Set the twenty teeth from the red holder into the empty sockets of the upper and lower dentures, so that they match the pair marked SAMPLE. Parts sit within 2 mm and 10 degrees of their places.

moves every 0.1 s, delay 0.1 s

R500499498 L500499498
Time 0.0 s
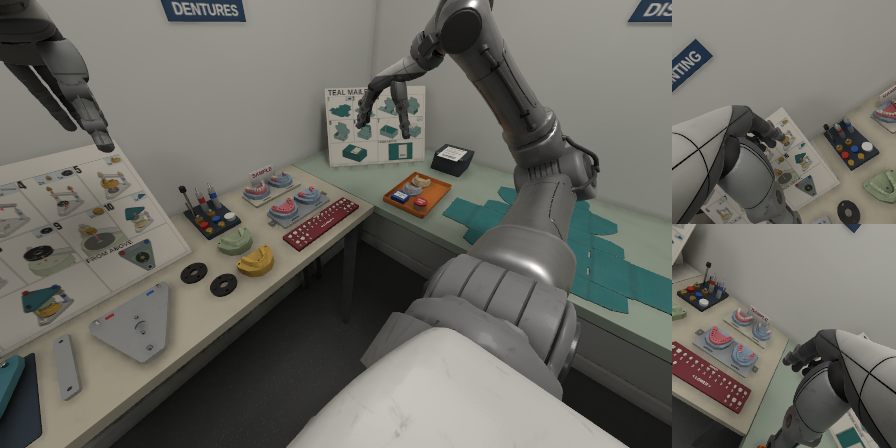C541 R528546388500600500427500568104t509490633i525612635m507613635r489613631e605555344 L416528334500600500573500432104t509510633i525388635m506387635r489387631e389497245 E452542

R500497498 L500498498
R500494498e500495500 L500494498e501496502
R500489498e500490500 L500489498e501491502
R500484498e500485500 L500484498e500485502
R500479498e500480500 L500480498e500481502
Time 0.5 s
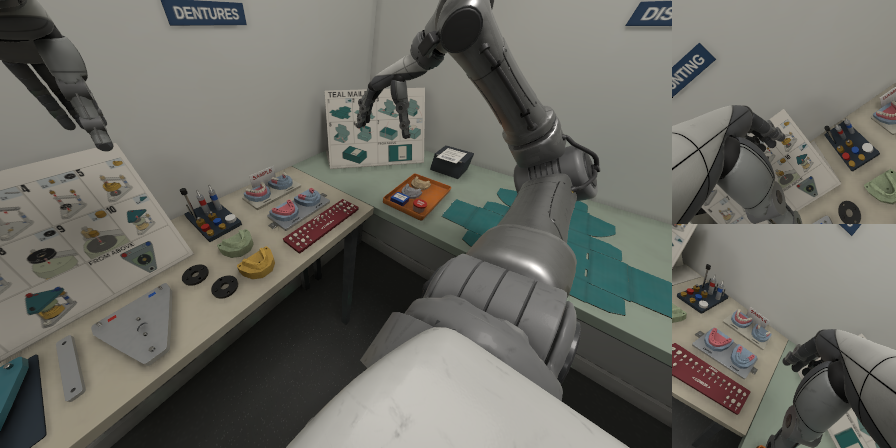C541 R528546388500600500427500568104t509490633i525612635m507613635r489613631e605555344 L416528334500600500573500432104t509510633i525388635m506387635r489387631e389497245 E452542

R500475499e500476500 L500476498e501478502
R501472499e499474501 L500473498e503477502
R501473498e499475501 L500473498e503478502
R500476498e499477501 L500476499e502480502
R500479498e500480500 L500480499e501481502
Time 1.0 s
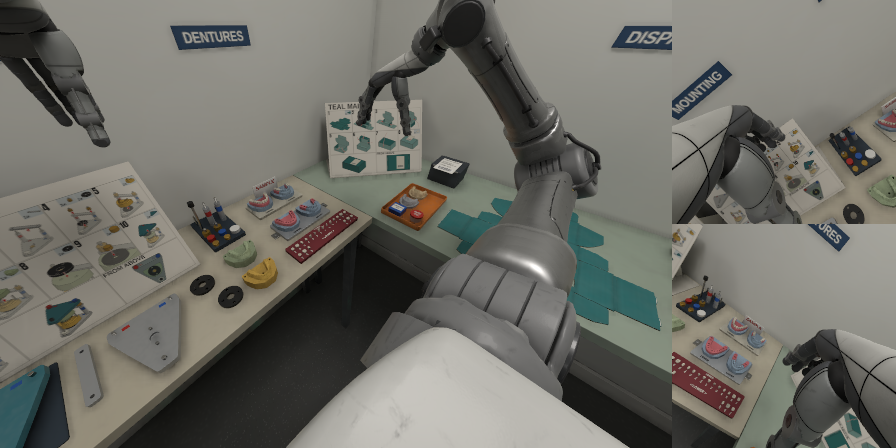C541 R528544388500600500427500568104t509490633i525612635m507613635r489613631e604554344 L416526334500600500573500432104t509510633i525388635m506387635r489387631e389496245 E452542

R500479499e500480500 L500480498e501481502
R500480498e500480500 L500480498e500481502
R500478498e500479500 L500478498e500480502
R500477498e500478500 L501477498e501479502
R500478498e500478500 L501478498e501480502
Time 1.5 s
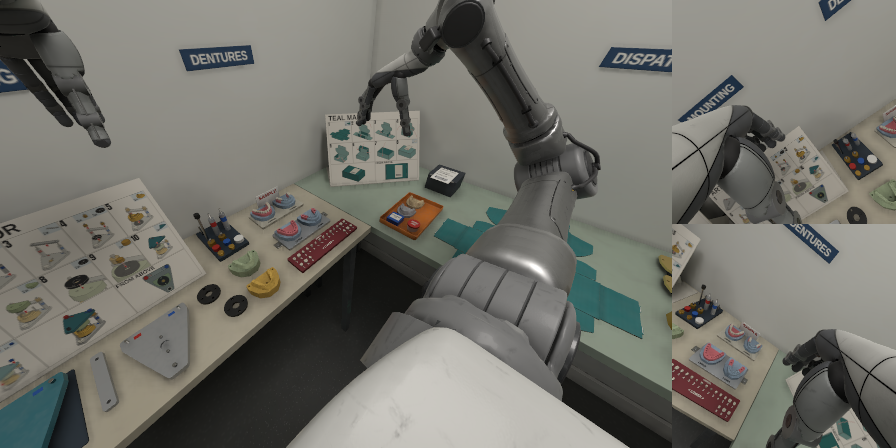C541 R528544388500600500427500568104t509490633i525612635m507613635r489613631e604554344 L416526334500600500573500432104t509510633i525388635m506387635r489387631e389496245 E452542

R500477498e500478500 L500478498e501480502
R500478498e500479500 L500479498e500480502
R500478498e500479500 L500478498e500479502
R500476498e500477500 L500476498e501478502
R500475498e500476500 L500476498e501478502
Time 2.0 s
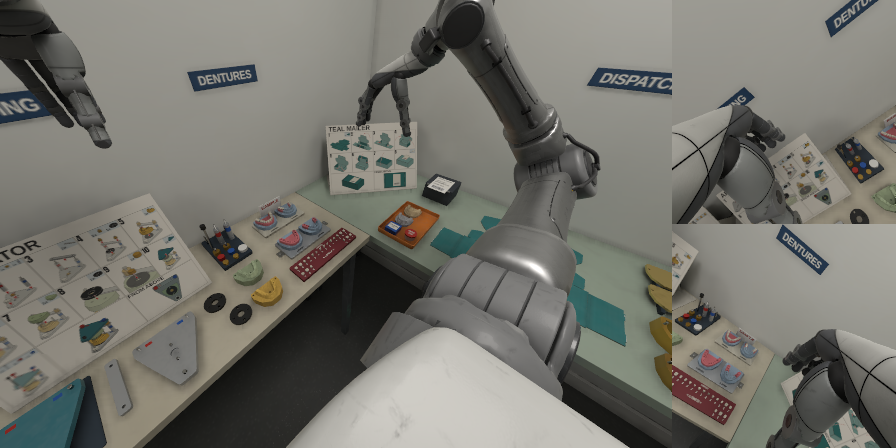C541 R528545388500600500427500568104t509490633i525612635m507613635r489613631e604554344 L416527334500600500573500432104t509510633i525388635m506387635r489387631e389496244 E452542

R500476498e500477500 L500476498e501478502
R500476498e500477500 L500476498e501478502
R500477498e500478500 L500477498e501479502
R500478498e500478500 L500478498e501480502
R500479498e500479500 L500479498e501481502
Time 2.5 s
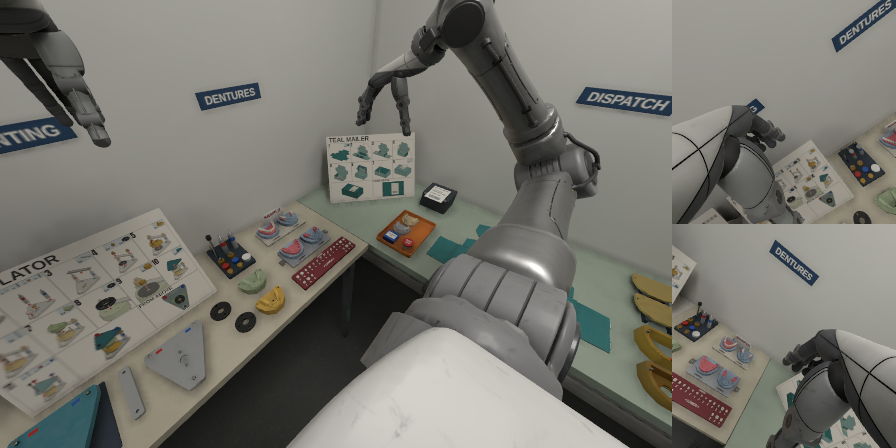C541 R528545388500600500427500568104t509490633i525612635m507613635r489613631e604554344 L416526334500600500573500432104t509510633i525388635m506387635r489387631e389496244 E452542

R500478498e500479500 L500479498e501481502
R501481498e500481500 L500481498e500482502
R501485498e501484499 L500485498e499483502
R500490498 L500491498e499489502
hold
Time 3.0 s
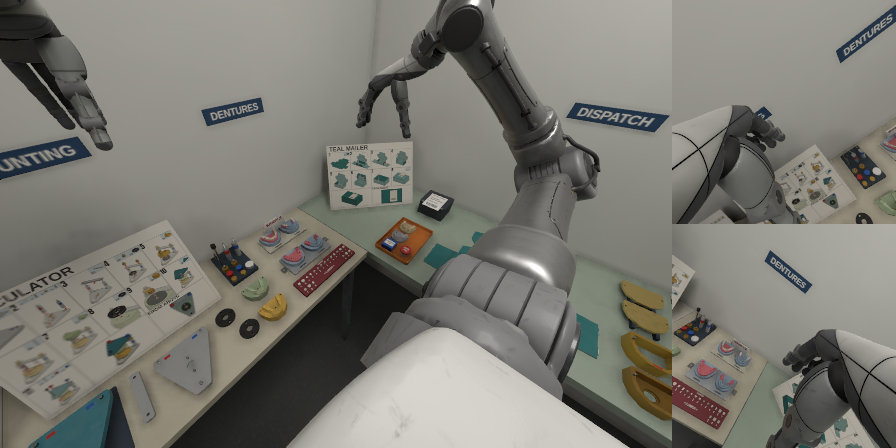C541 R528546388500600500427500568104t509490633i525612635m507613635r489613631e605555344 L416528334500600500573500432104t509510633i525388635m506387635r489387631e389497244 E452542

hold
hold
hold
L501498497
E502500
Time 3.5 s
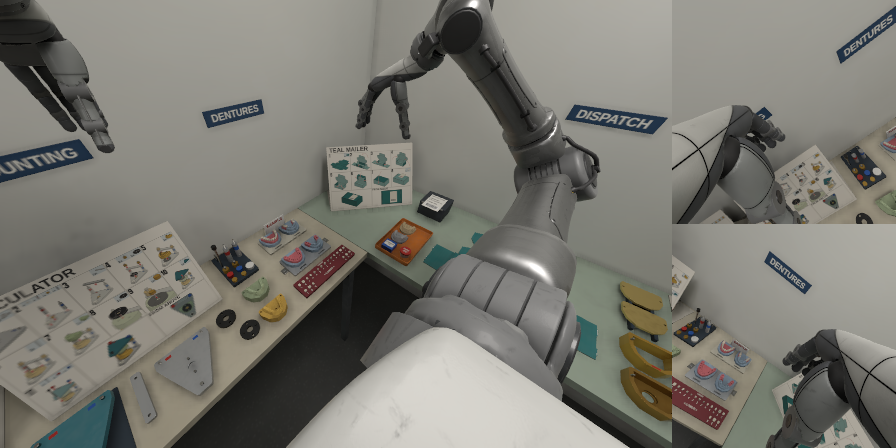C541 R528546388500600500427500568104t509490633i525612635m507613635r489613631e605555344 L416528334500600500573500432104t509510633i525388635m506387635r489387631e389497244 E452542

E519503
E548509
E582515
E605520
E611521
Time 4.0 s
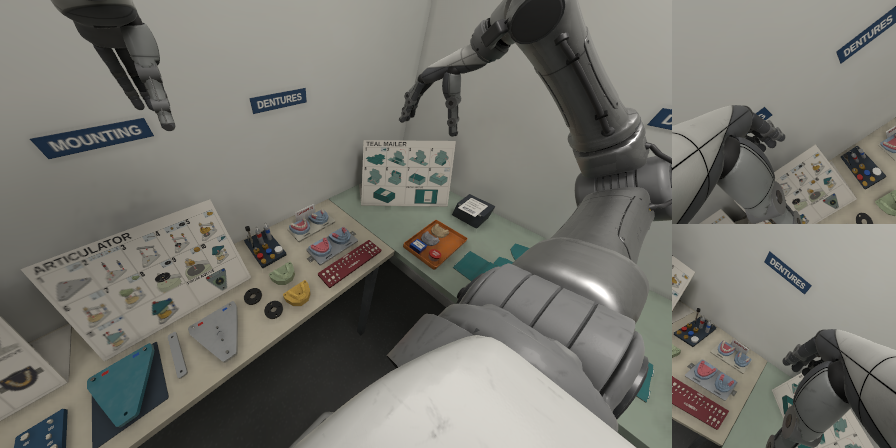C544 R569545375500600500448500585104t509490633i525612635m507613635r489613631e632554311 L447527353500600500552500415104t509510633i525388635m506387635r489387631e397496274 E468545

E595518
E563512
hold
hold
hold
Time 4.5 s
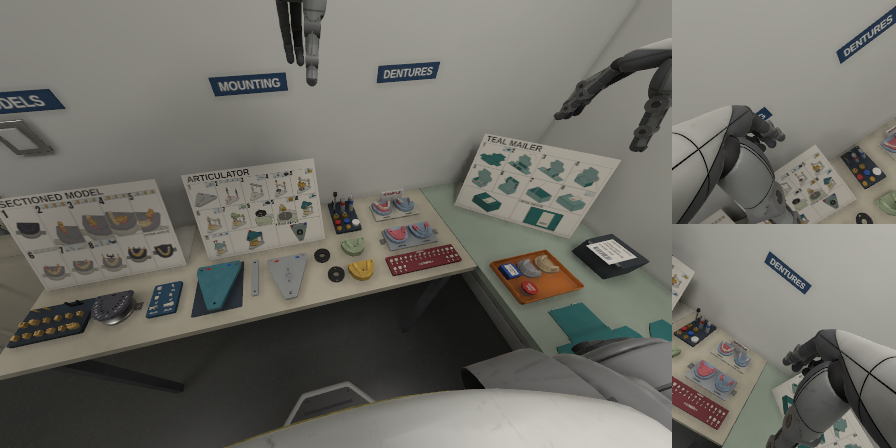C548 R613544344500600500479500598104t509490633i525612635m507613635r489613631e651553264 L491526364500600500521500402104t509510633i525388635m506387635r489387631e417495307 E487548

hold
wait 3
B500495498
B499486494
B499474489
B498464484
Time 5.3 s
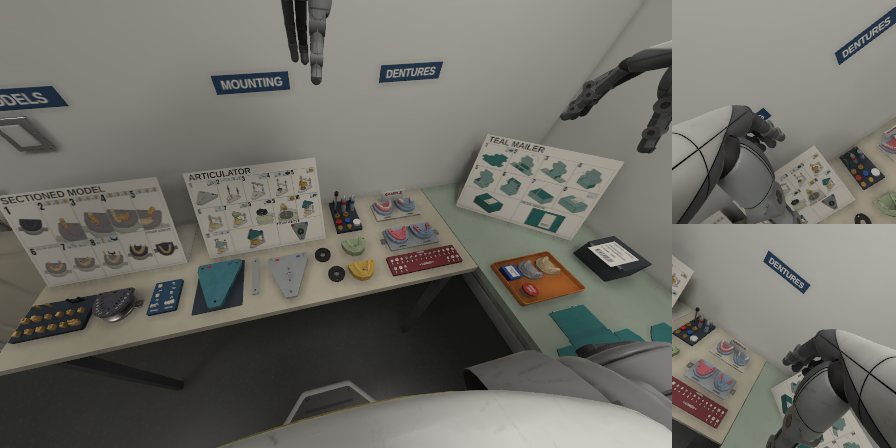C548 R614543344501600500479500598104t509490633i525612635m507613635r489613631e655553263 L492526364501600500520500402104t509510633i525388635m506387635r489387631e422495308 E488548

B498456481
B497450479
B497447477
B497446476
B497447477
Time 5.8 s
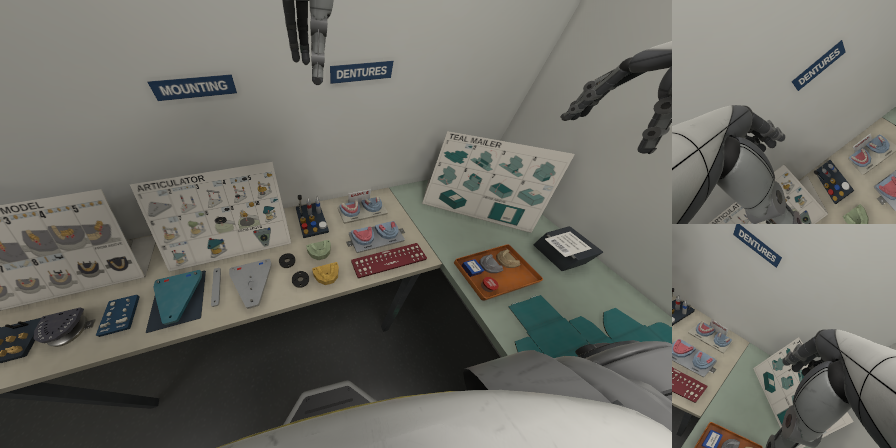C548 R614544344500600500480500598104t509490633i525612635m507613635r489613631e654553262 L492526364500600500520500402104t509510633i525388635m506387635r489387631e421495308 E488548

B498451479
B498457481
B498466484
B499476489
B500488495
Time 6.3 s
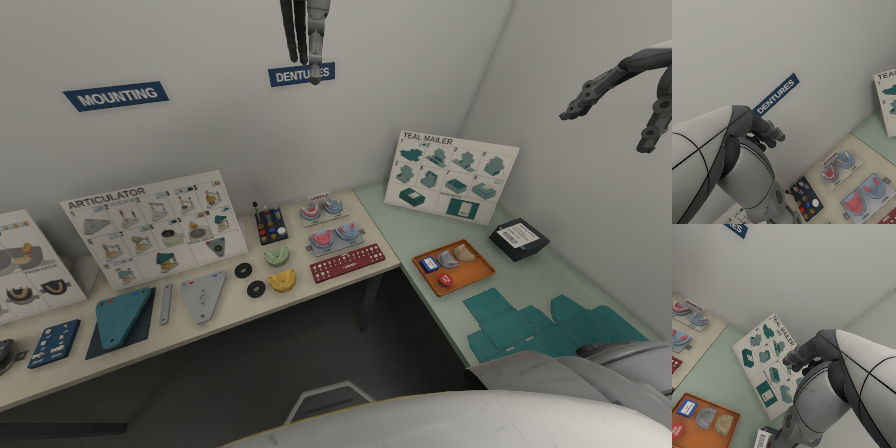C548 R613544344500600500479500598104t509490633i525612635m507613635r489613631e650553262 L491526364499600500521500402104t509510633i525388635m507387635r489387631e416495307 E488548

hold
hold
hold
hold
hold
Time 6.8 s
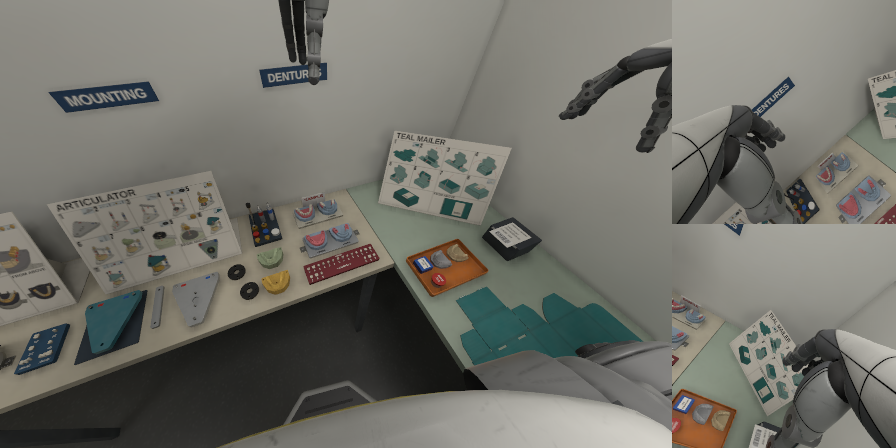C548 R614543344501600500479500598104t509490633i525612635m507613635r489613631e652553263 L491526364500600500521500402104t509510633i525388635m506387635r489387631e418495307 E488548

hold
hold
hold
hold
hold
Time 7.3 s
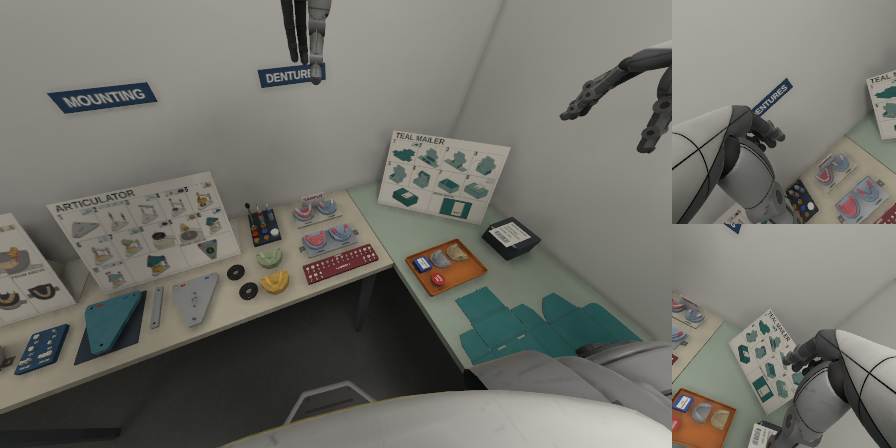C548 R614544344500600500479500598104t509490633i525612635m507613635r489613631e651553263 L491526364500600500521500402104t509510633i525388635m506387635r489387631e417495307 E488548

hold
Ri498500500m499491500r500498500
Ri496500500m498468493r499474500
Ri493500500m499444471r499442481
Ri494500499m501450453r500438454
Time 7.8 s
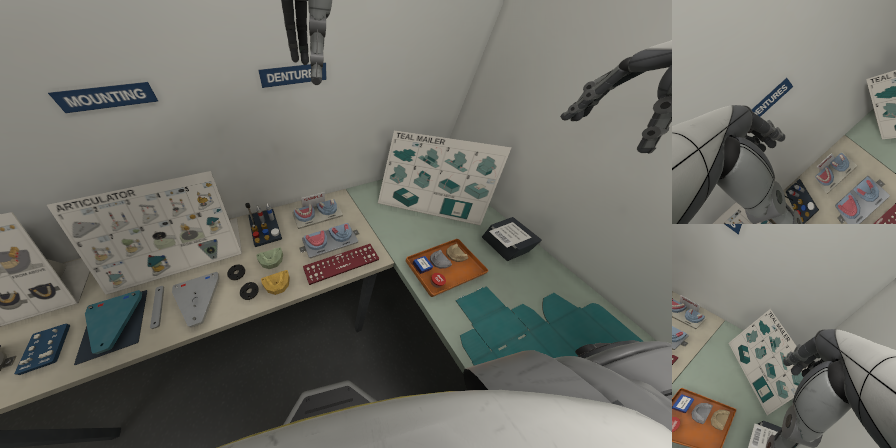C548 R614544344500600500479500598094t509490633i522612635m505588631r488595632e651553263 L491526364500600500520500402104t509510633i525388635m506387635r489387631e417495307 E488548

Rm503471456r501463447
Rr501488465
Rm500498491r501498487
Rr501500493
hold
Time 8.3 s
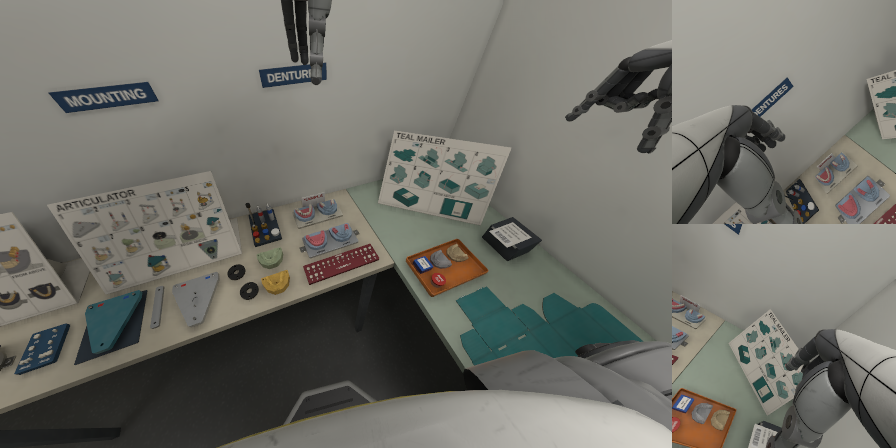C548 R614544344500600500479500598071t509490633i517608636m507547581r489542575e651553263 L491526364500600500520500402104t509510633i525388635m506387635r489387631e417495307 E488548

Li498500500m499509500r500503500
Li496500500m499532493r499526500
Li493500500m499556471r499558481
Li494500500m501550453r500562454
Lm503529456r501537447
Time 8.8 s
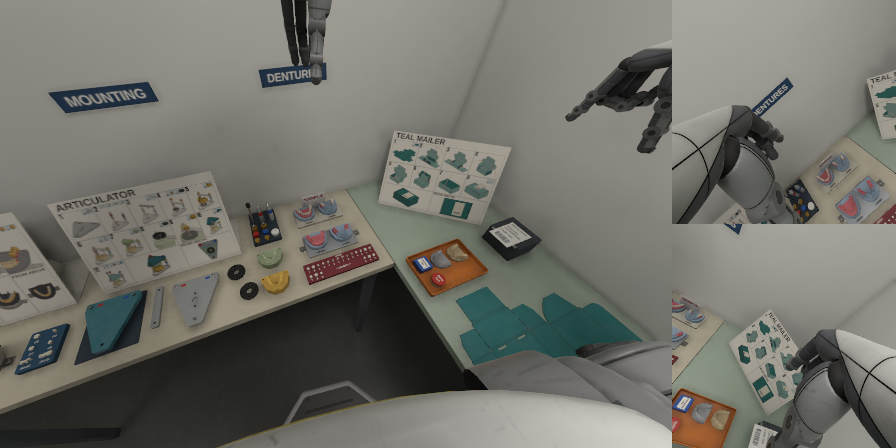C548 R614544344500600500479500598071t509490633i517608636m506547581r489543571e651553263 L491526364500600500521500402082t509510633i519388635m504436616r487434621e417495307 E488548

Lr501511465
Lm500502491r501502487
Li499500500r501500493
hold
hold
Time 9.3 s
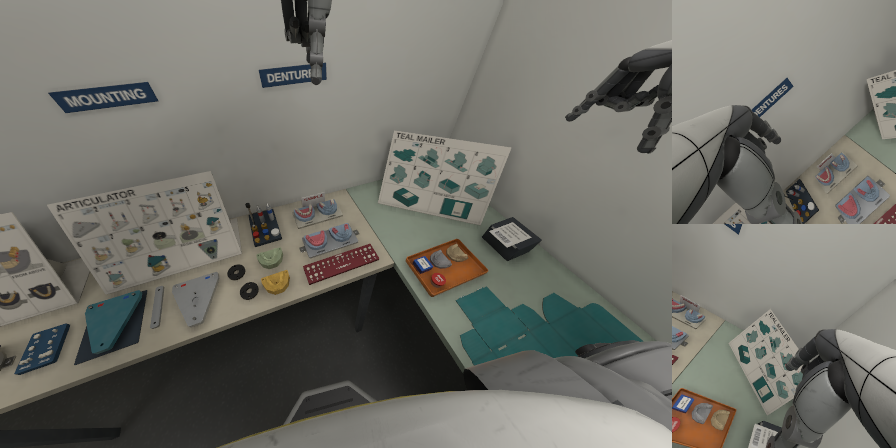C548 R614544344500600500479500598071t509490633i517608636m506547581r489543571e651553263 L491526364500600500520500402074t509510633i516388634m507453581r489457573e417495307 E488548

hold
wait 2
R499501498t500504501i499501500 L499501498t500496501i500505501
R499502498t501507501i499497500 L499503498t501493501i500509501
R499502498t502510501i500494500 Lt501490501i500511501
Rt502510500i500491500 Lt502490500i500510500
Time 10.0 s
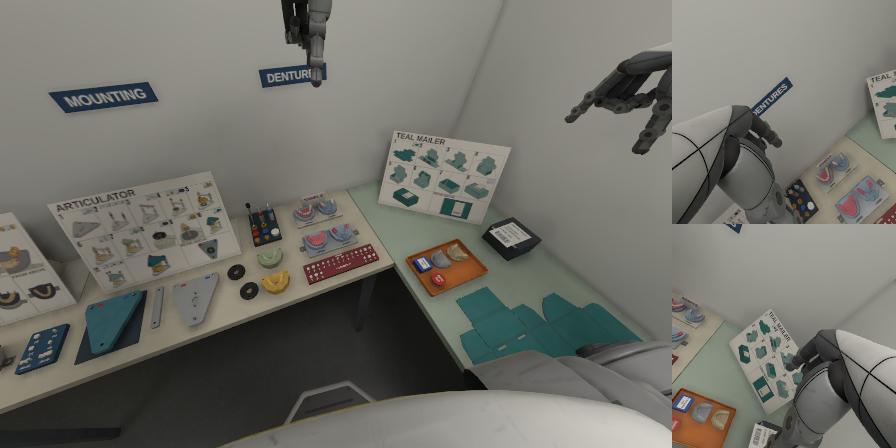C548 R614545344500600500479500598062t510497634i516604636m506547581r489543571e651554263 L491527364500600500521500402062t510503634i516397636m507453581r489456571e417495307 E488548

Rt502509500i500491500 Lt501491499i500510498
Rt502509497i500490496 Lt502491497i500510494
Rt502509494i500490493 Lt502491494i500510491
Rt503510491i500491491 Lt502491492i500509491
R499498498t502510491i500491492 L498499498t502491491i500509494
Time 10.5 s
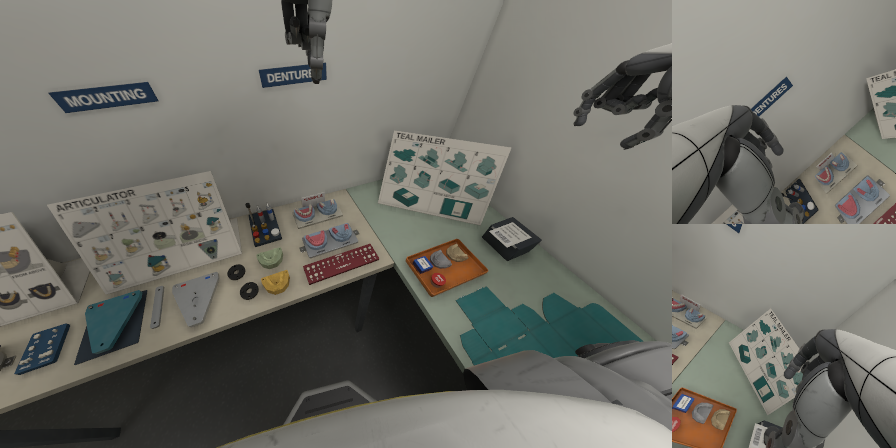C548 R614545344500600500479500598037t513514628i516587629m506547581r489543571e651554263 L491527364500600500521500402037t513487628i516415626m507453581r489456571e417495307 E488548

R498497497t502510494i500491495 L498498497t502490494i501509497
Rt502509497i501490497 Lt502491497i501510499
Ri501491499 Lt501493499i501510500
R499499498i501491500 Li501511501
Rt500503500i501490500 Lt500496500i501510500
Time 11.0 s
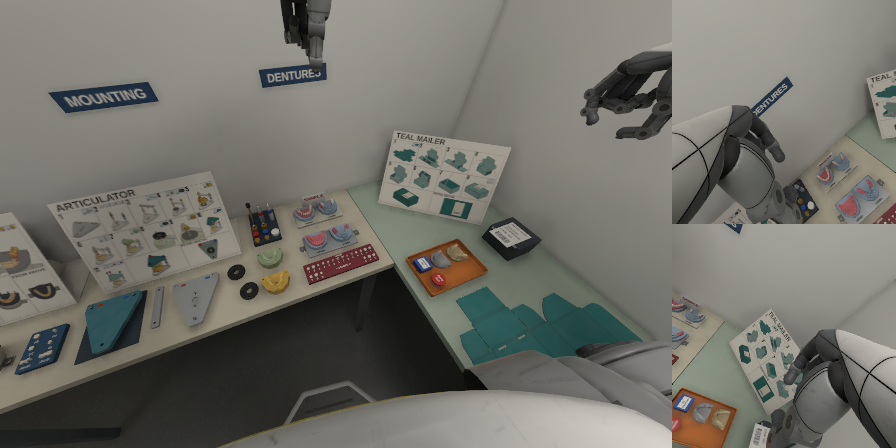C548 R614545343500600500479500598018t516525622i518572624m506547581r489543571e651554263 L491527364500600500520500402017t516475622i518430624m507453581r489456571e417495307 E488548

Rt501504500i501493500 Lt501495500i501505500
Rt501506500i501495500 L500501498500500498500t501492500i500504499
Rt501508500i500496500 L503505498499499495500t501491500i500502500
L506510499498497491500t500499500i500502500e498508504
Rt500507498i501491496m500500498r500500499 L510516500497495486500t501493498i502510496m500500498r500500498e495511505
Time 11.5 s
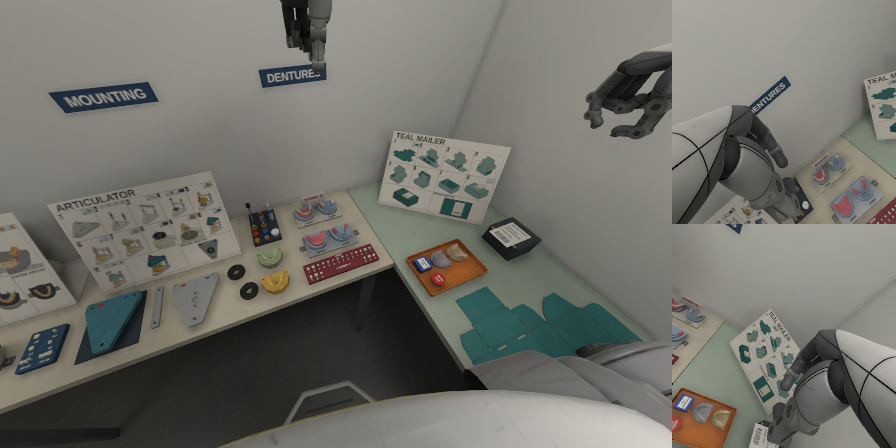C548 R614545343500600500479500598005t517534622i518564624m507547580r489543571e651554263 L493529364507600498522497403005t517465622i519437624m507453580r489456571e416497308 E488548

Rt500501500i500498500m500500499r499500500 L514520499495494481500t500498500i500501500m500500499r500500501e492516507
Rt501503501m500500501r500500501 L518523498493492476500t500499500i500500499r500500501e489522508
Rt500507499i501495498m500501500r500500499 L521524496490489471500t501492498i501505497m500500499r500500499e486526508
Rt501517494i503484491m500500497r500500497 L523524494486485466500t500498501i499498501m500500501r499500500e483530508
Rt500500501i500502500m500500501r501500500 L524523493482482463500t500499501r500500501e482533508
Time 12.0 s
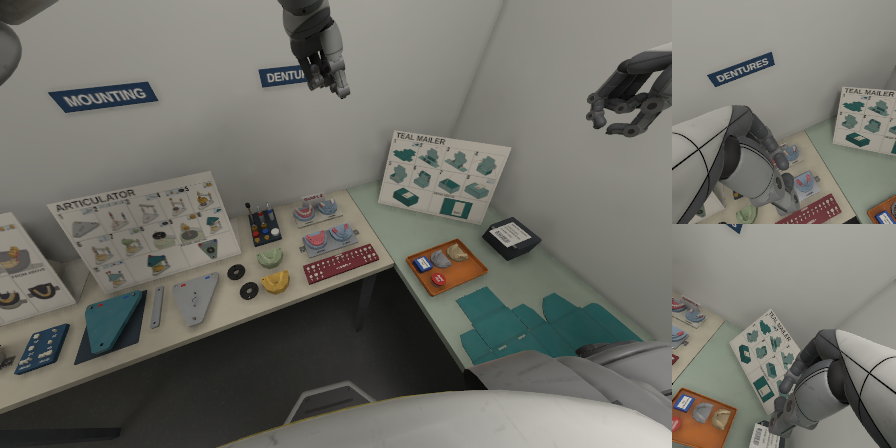C548 R614545343500600500479500598000t519543621i521555621m507547578r489543570e651554263 L506541363551585489532469410000t518459621i520443621m507453579r489457570e409508311 E488548

Rt499495502m500500502r500500501 L523521493477478461500r500500501e481537507
Ri498507503r500500502 L521517493472475458500e480541506
Ri499503501 L517513495467472456500i500499500e477544503
Ri499501501 L511509499461469456500e477547501
L504508503455468456500e478550499
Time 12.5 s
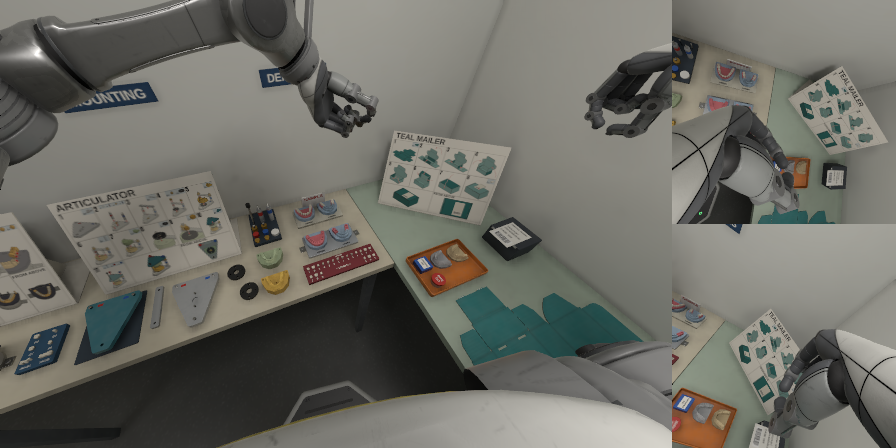C548 R614545343500600500479500598000t518539622i519563624m507547580r489543571e651554263 L519547361598521498519410460000t518461622i519438624m507453580r489457571e398528313 E488548

L496509508450466456500e476550495
L487512513446465456500e478552492
L479516517443466457500e477552488
L473523519441467457500e479551486
L467531521439468458500
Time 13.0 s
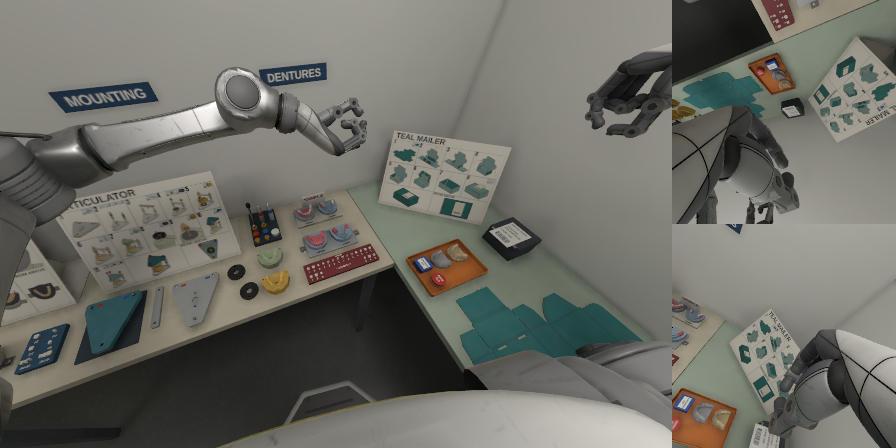C548 R614545343500600500479500598001t518538622i519563624m507547580r489543571e651554263 L511552372575480563445428542000t518461622i519437624m507453580r489457571e386551309 E488548

L463539520439469458500
L460546517442470459500
L459551512445471461500
L460555508447472462500e487542476
L461556503451472465500
